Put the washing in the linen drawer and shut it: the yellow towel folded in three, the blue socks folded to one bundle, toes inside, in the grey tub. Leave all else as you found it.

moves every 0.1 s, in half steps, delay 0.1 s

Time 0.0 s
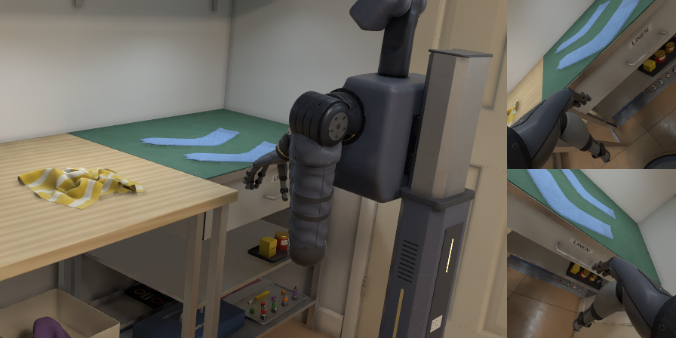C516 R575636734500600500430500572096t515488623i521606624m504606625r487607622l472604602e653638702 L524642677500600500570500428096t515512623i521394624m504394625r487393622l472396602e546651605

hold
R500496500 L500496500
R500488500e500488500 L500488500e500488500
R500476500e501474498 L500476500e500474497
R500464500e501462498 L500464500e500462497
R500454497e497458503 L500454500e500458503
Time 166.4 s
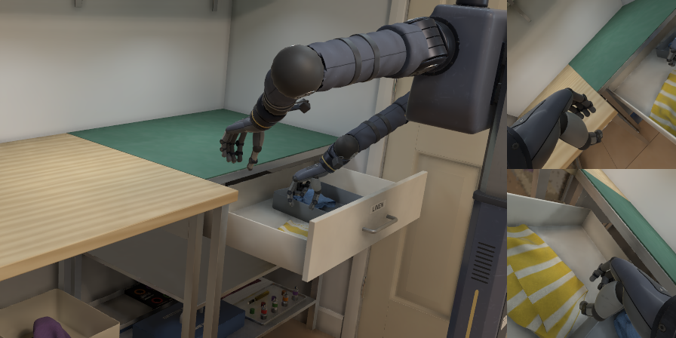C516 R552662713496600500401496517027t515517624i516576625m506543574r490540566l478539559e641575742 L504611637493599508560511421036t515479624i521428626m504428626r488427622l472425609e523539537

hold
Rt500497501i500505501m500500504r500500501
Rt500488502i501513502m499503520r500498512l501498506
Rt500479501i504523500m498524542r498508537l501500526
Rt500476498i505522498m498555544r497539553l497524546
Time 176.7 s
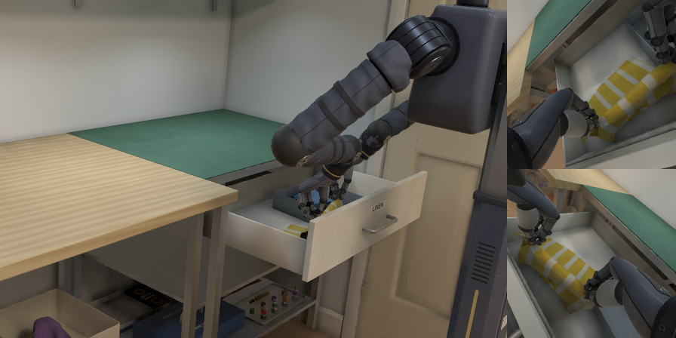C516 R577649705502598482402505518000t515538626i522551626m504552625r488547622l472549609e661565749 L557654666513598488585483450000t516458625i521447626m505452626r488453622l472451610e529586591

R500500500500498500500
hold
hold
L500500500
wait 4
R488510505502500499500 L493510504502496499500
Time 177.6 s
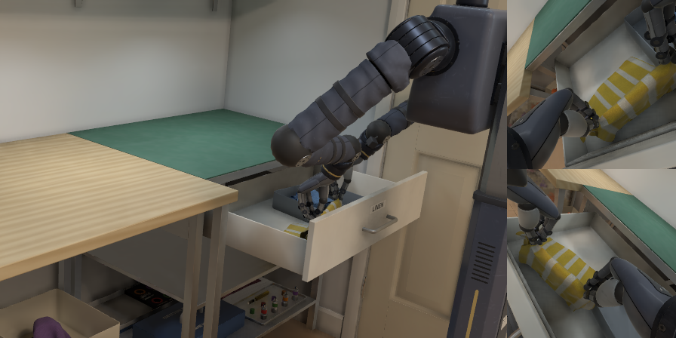C516 R577649705502598482402505517000t515538626i522551626m504552625r488547622l472549609e661565750 L557654666513598488585483450000t516458625i521447626m505452626r488453622l472451610e529586591

R478520511503498497500 L485522508504494499500
R472524514502496496500 L482526510506494498500
R471522512502496496500 L481524509505494496500
R471520512503498497500 L480520507505496496500e496496498
R471522512503498497500 L481518509505496496500
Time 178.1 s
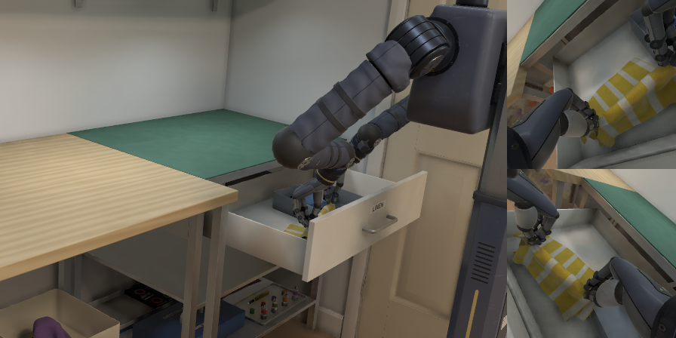C516 R572654708505598483401508515000t515538626i522551626m504552625r488547622l472549609e654566749 L553659668516598492586482453000t516458625i521447626m505452626r488453622l472451610e530587591

R471522512503496497500e459500496 L480518510505496496500
R471522512503496497500e461500495 L481520509505496496500
R472522511503498497500e464502492 L480520507506496498500
R474522510503498497500 L481518506506496498500
R477524510503498497500 L484518506503496497500
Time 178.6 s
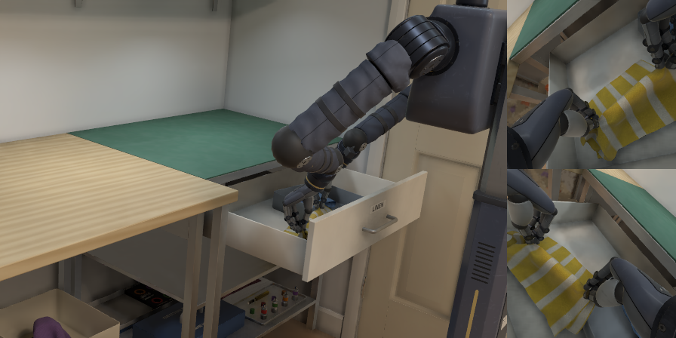C516 R564660712508599486401510512000t515538626i522551626m504552625r488547622l472549609e644567747 L548664671519598496587481455000t516458625i521447626m505452626r488453622l472451610e529587590

R478526509503498497500 L487520506503496497500
R481526509 L487522506503496497500
R483526507502496499500 L487522503503498497500
R483528507503496497500 L488520505506498498500
R480528507503498497500 L488520505506496498500
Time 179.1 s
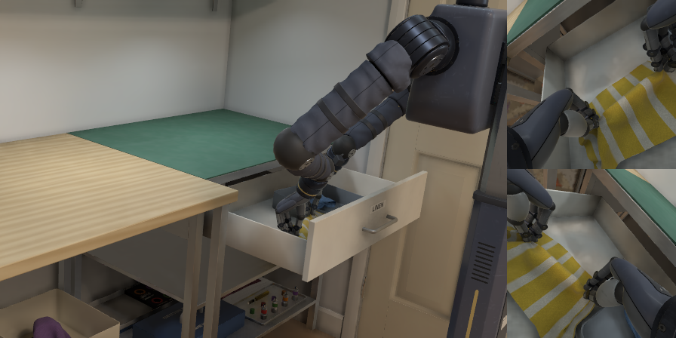C516 R558668714511599488401512510000t515538626i522551626m504552625r488547622l472549609e636569744 L544670672522598500588480457000t516458625i521447626m505452626r488453622l472451610e531588590

R483528505503498497500 L489522502503496497500
R484526506 L490520504503496497500
R491516505 L494512502
hold
R500500500
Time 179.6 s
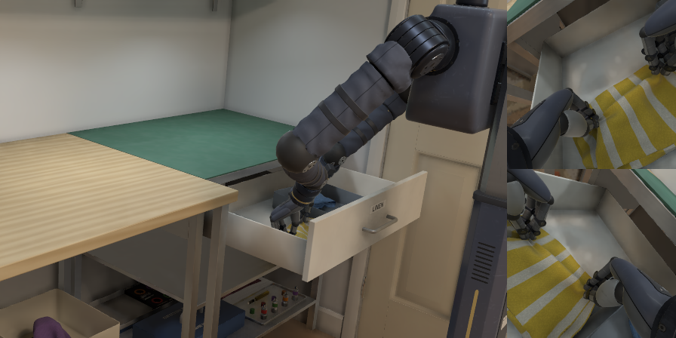C516 R554674716513599490401514509000t515538626i522551626m504552625r488547622l472549609e629571740 L542675674524597504589479459000t516458625i521447626m505452626r488453622l472451610e532589590

hold
L497500500500502500500
R494502502502500499500 L493502504500512500500
R488502505502502499500 L487504506500520500500
R484502506503504500500 L483504507500524500500e480482507
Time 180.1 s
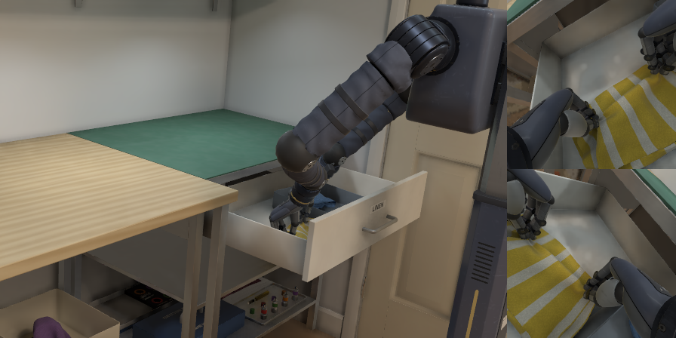C516 R554675716513599490401514509000t515538626i522551626m504552625r488547622l472549609e628571740 L541675674524597503587479456000t516458625i521447626m505452626r488453622l472451610e532589590

R485504508503504500500 L484504509500524500500
L490500506500514500500
hold
R500498500 L502500499
hold
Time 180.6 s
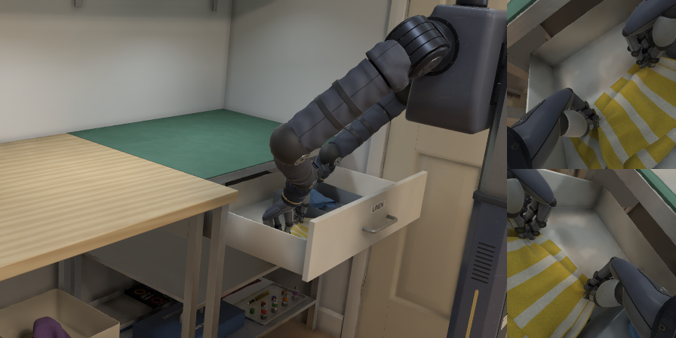C516 R551675717513599491402514511000t515538626i522551626m504552625r488547622l472549609e626572739 L538676675525597499580479443000t516458625i521447626m505452626r488453622l472451610e528586592

hold
hold
Rt502520492i498490496m500496498r499502500l500502500 Lt504466482i498520491m500509494r500498500l500498500
Rt501507497i499502500m500505500r499511501l499508501 L500498500500502500500t501485492i500504497m499496498r500492500l498491501
Rt500492499i500513500m500512500r500515501l499518501 Lt499509499i499491499m500488499r499483500l498480501
Rt501486499i500517499m500512499r500517500l500521500 Lt498519500i499485500m501483500r500481501l500479500
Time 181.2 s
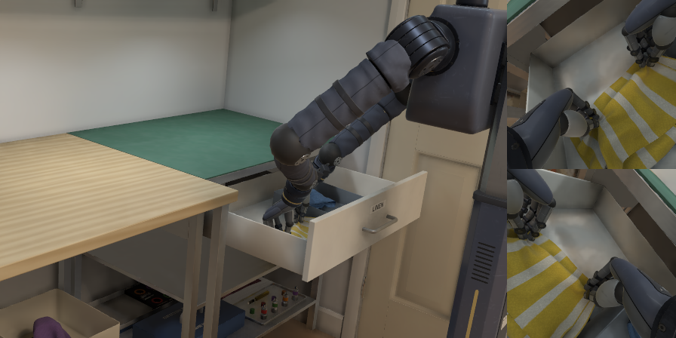C516 R551675717513599491402514511000t515539625i521553626m504555626r487553622l471554610e626572739 L538676675525597499579479443000t516457624i522445626m503450625r488449622l471445610e528586592

R498500501t500483500i500515499m500513500r501510499l501514499 Lt499522501i499484499m501485500r500488500l502487499
Rt500491500m500508500r500509499 Lt500513501i500490500m500488501r500492499
Rr500505500l501502499 Lt500504500i500497499m500494500r500496499l501499499
Rm500501500 Lt500499500i500501500
Lt500499500
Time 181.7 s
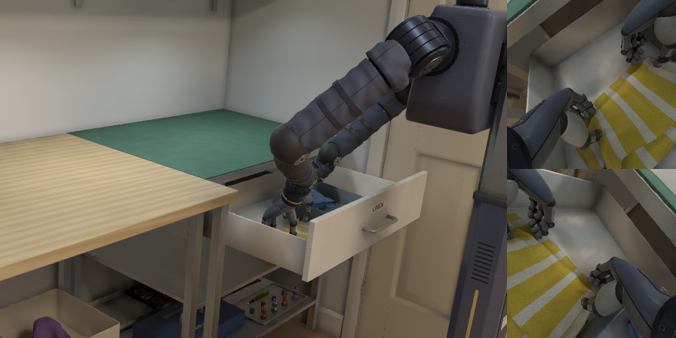C516 R551675718513599491402514511030t515524624i521570625m504570625r487569621l472571609e626572739 L538676675525597499579479443032t515477624i521430625m504431625r487431621l473429609e528586592

R500498500
L498498501
R500498500
R497496500 L498496501
R496494501 L497494500
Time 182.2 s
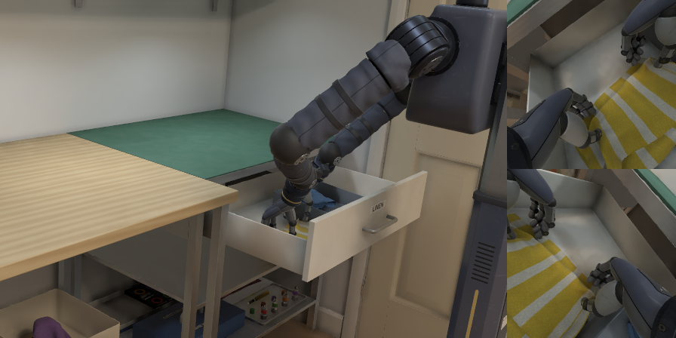C516 R551675718513599491402514511031t515524624i521570625m504570625r487570622l472572609e626572739 L538675675525597499579479443030t515476624i521431625m504430625r487430621l473428609e528585592

R497492500 L496492501
R497490500 L496490501
R496484501500502500500 L496484501
R497474500500502503500e505486512 L496476501500500503500
R499462498501502504500 L497466500500500506500
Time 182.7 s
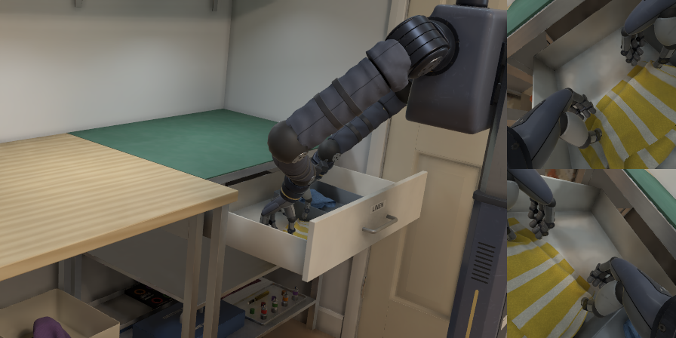C516 R550672718513599491402514512031t515524624i521570625m504570625r487570622l472572609e626570740 L537672676524597499579479443030t515476624i521431625m504430625r487430621l473428609e527584591

R500454497501502504500 L497458500498500507500
R502462496501502504500 L497464500500500506500
R502482499 L500482500500502503500
hold
L500500500
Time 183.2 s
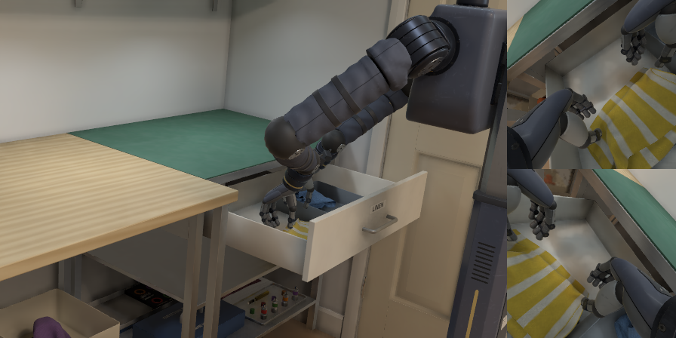C516 R550663717509599492401510514031t515524624i521570625m504570625r487570622l472572609e630567744 L536664676520598498580483442030t515476624i521431625m504430625r487430621l473428609e525582590

hold
R509478498501504504500 L500478497501500504500e489490496
R520438493502510511500 L499438493504502510500e480478483
R530412489505514517500 L498412489506504513500e476470473
R536404487507516520500 L500406484505506514500e478468472
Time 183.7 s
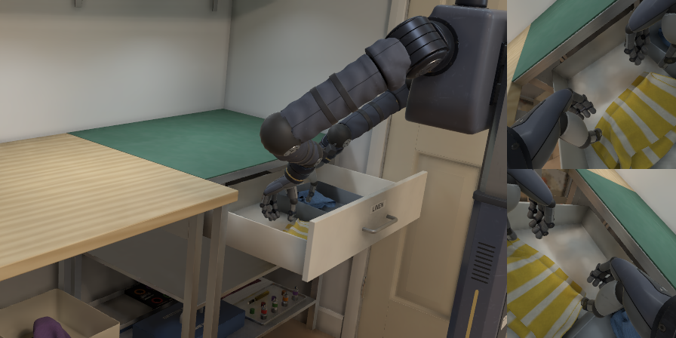C516 R552655716503600493402505519031t515524624i521570625m504570625r487570622l472572609e635566746 L536656675515599500580488441030t515476624i521431625m504430625r487430621l473428609e523580588

R542412481509518522500 L494412478505506514500e476466470
R550422475510518523500 L487420474503506513500
R562434467513518523500 L481428466502508511500
R572440463513520523500e566518490 L477432459501510510500
R578448458514520525500e558522484 L475440453501510510500
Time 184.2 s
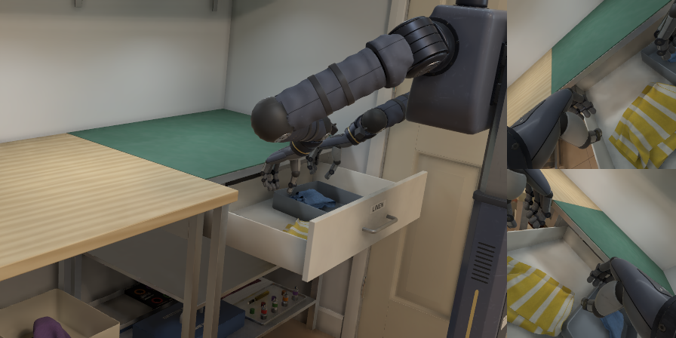C516 R565633710482598504408481534031t515524624i521570625m504570625r487570622l472572609e656567749 L532634668503600504577500436030t515476624i521431625m504430625r487430621l473428609e516570579

R581458453515520526500e553532475 L472446450501510510500
R581470450515520526500e547542466 L469456447499510508500
R584480447517520525500e544550459 L464466444501510507500
R587492445517518525500i500499500e540554452 L461476438503510503500
R587502442517516525500e539554444 L459482435503510503500
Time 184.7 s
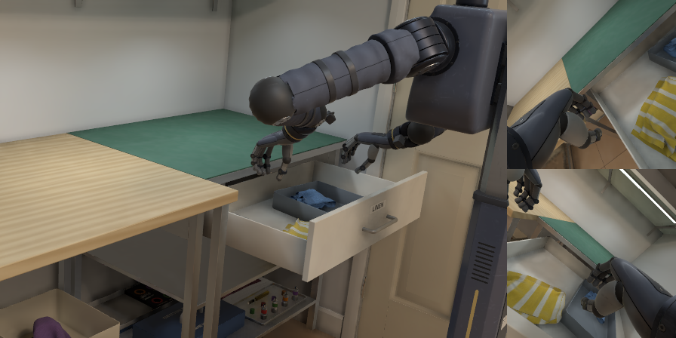C516 R586623698461589524423455545031t515524624i521570625m504570625r487570622l472572609e670576741 L523621654495600505570507429030t515476624i521431625m504430625r487430621l473428609e514558561

R583516443517516525500e532552440 L461486438503508503500
R574530448517514525500e525550441 L468490448503508503500
R558546457516508524500e525544441 L475494463503506503500
R543560467514504522500e534538438 L486498478
R533572477516502521500e534534436 L494500490
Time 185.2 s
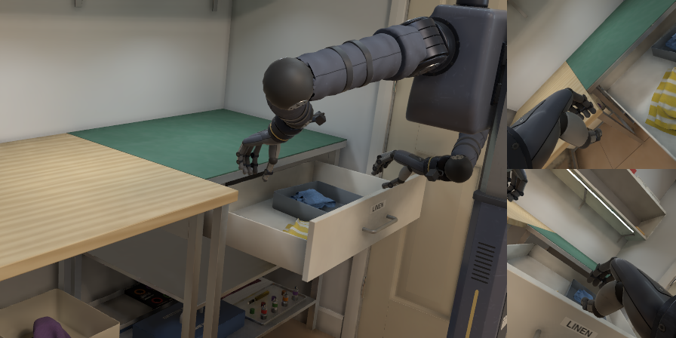C516 R604629686446573541442432544030t515524624i521569625m504570625r487570622l472572609e679589726 L514618640493599508565511424030t515476624i521431625m504430625r487430621l473428609e519546543

R525580480516502521500e520534437 L497500497
R521584481514500519500e511534431
R518586484514500519500e510534424
R516566488512500514500e508526437
R510532494
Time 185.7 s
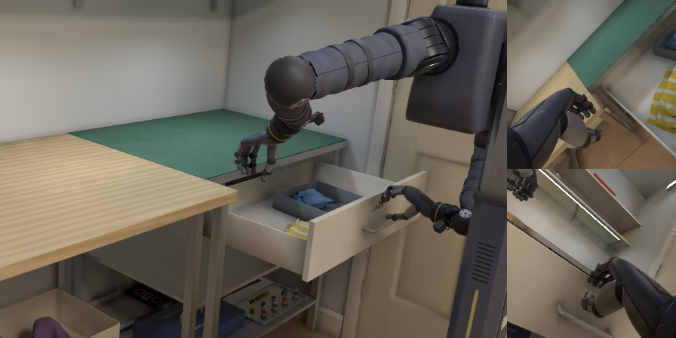C516 R610650681434554551457416534030t515524624i521569625m504570625r487570622l472572609e684598707 L513618639493599508565510424030t515476624i521431625m504430625r487430621l473428609e520544542

R503508500
hold
hold
R472500522500500500500
R442502543
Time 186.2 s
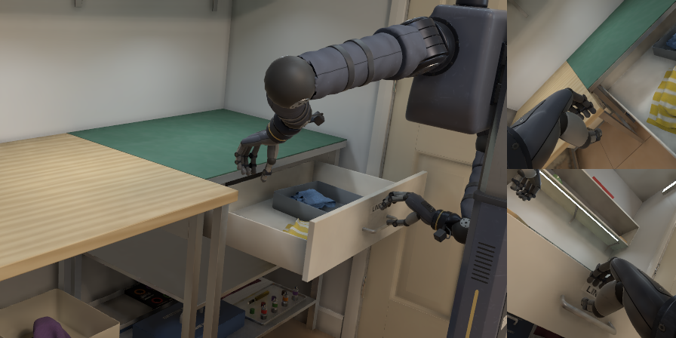C516 R610653681433554552458416533030t515524624i521569625m504570625r487570622l472572609e685600704 L513618639493599508565511424030t515476624i521431625m504430625r487430621l473428609e520545542

R430504554 L500500500
R432504552
R427504556i500502501
R429504555i500503501
R430506557m500502501
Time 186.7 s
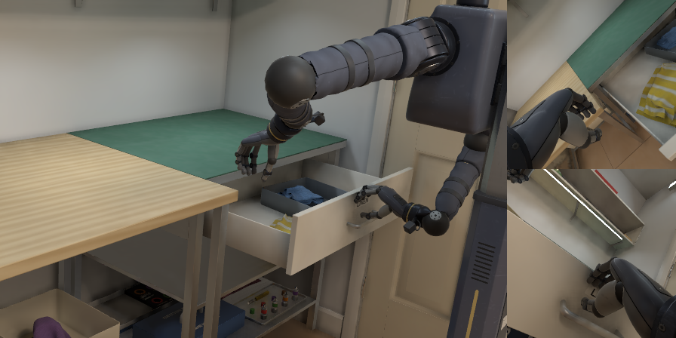C516 R592653695433553552458415533029t515524624i521568625m504569625r487570622l472572609e677600709 L514618639493599508565511424030t515476624i521431625m504430625r487430621l473428609e520545542

R430504557e458498521
R429504555e455498521
R429504555i500503501
R429504555
R429504555i500503500m499501501
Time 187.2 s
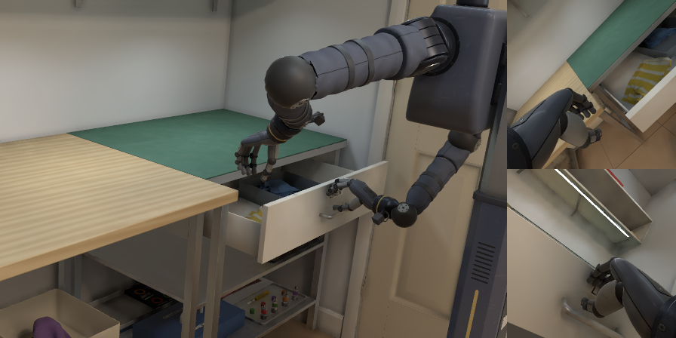C516 R574654710433553552458415533030t515524624i521568626m504569625r487570622l472572609e667600714 L514618639493599508565511424030t515476624i521431625m504430625r487430621l473428609e520545542

R429506555
R430504554i501504500
R431504555
R431504555
R432504552i500502501m500501500e442494503
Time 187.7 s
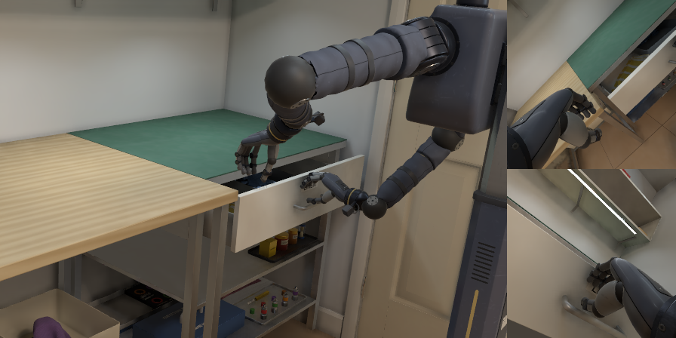C516 R555655724433553552458415533030t515524624i522570625m503569626r487570622l472572609e655600716 L514618639493599508565511424030t515476624i521431625m504430625r487430621l473428609e520544542

R436504548e440492502
R446504542m501501500
R457502533m501500500
R464502526
R467500523i499502500
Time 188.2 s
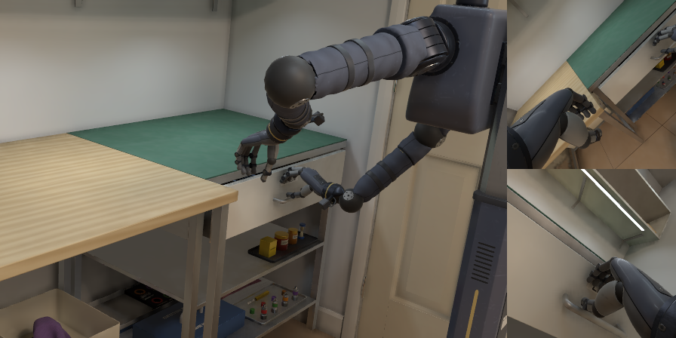C516 R541656735433553552458415533030t515524624i521569626m504570626r487570622l472572609e641598716 L514618639493599508565511424030t515476624i521431625m504430625r487430621l473428609e520544542

R469500525
R470500524
R482502516
Rm499500500
R497498503i500499500
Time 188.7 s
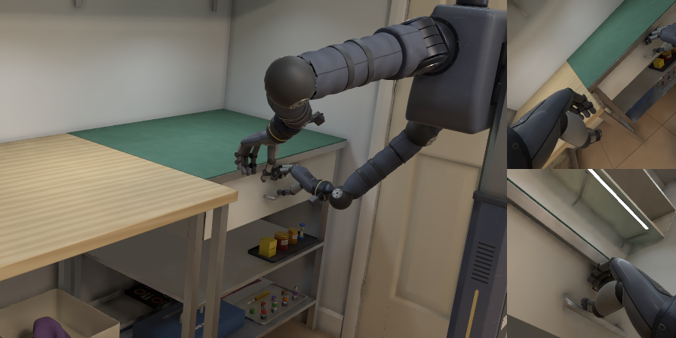C516 R534656740433553552458415533031t515524624i520571626m504568626r487570622l472572609e634597714 L514618639493599508565510424030t515476624i521431625m504430625r487430621l473428609e520544542

Rm499501500
Ri501498500m500502500
Rm500503500
R494500508
R488500511m500504500
hold
Rm500505501
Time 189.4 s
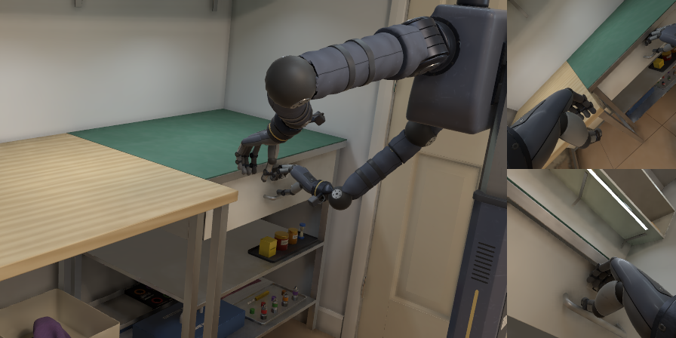C516 R534656740433552552459415532029t515524624i521569625m504567625r487570622l472572609e633597714 L514618639493599508565511424030t515476624i521431625m504430625r487430621l473428609e520544542

Rm499506501
Rm499507501
R495496507
R516484491493500493500m500507501
R541468471492500488500m500508502
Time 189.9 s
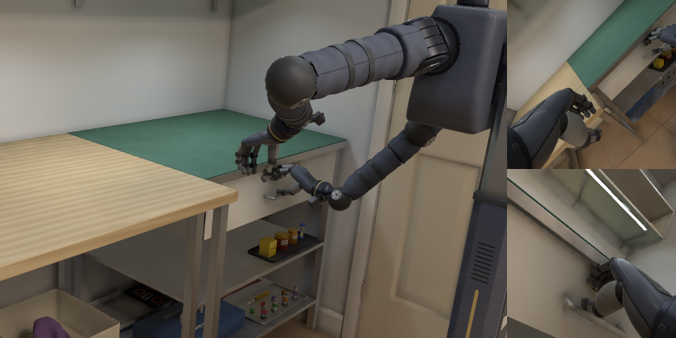C516 R534656740433552553459414532029t515524624i521569625m504567624r487570622l472572609e633597713 L514618639493599508565511424030t515476624i521431625m504430625r487430621l473428609e520544542

R564458454491498487500
R573458447489498488500m500499500e588488540
R573458444489500488500m500496499e579486532
R571460445491500487500m500496499e571486523
R570460446492500488500m500497500e566484517
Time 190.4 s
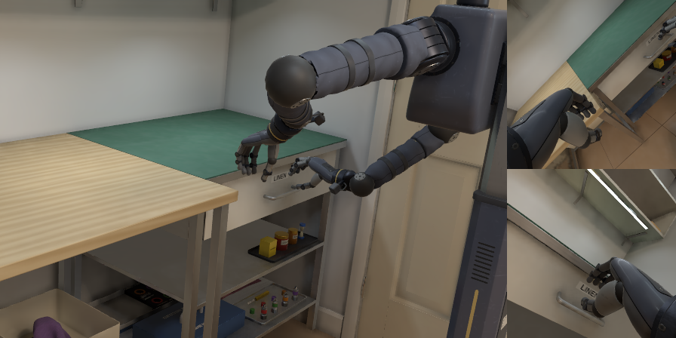C516 R550646728439563548450422539032t515524624i521569625m504572626r487570622l472572609e655595724 L514618639493599508565511424030t515476624i521431625m504430625r487430621l473428609e520544542

R570460446491500489500e559484512
R551472461493500492500
R521488484
hold
hold
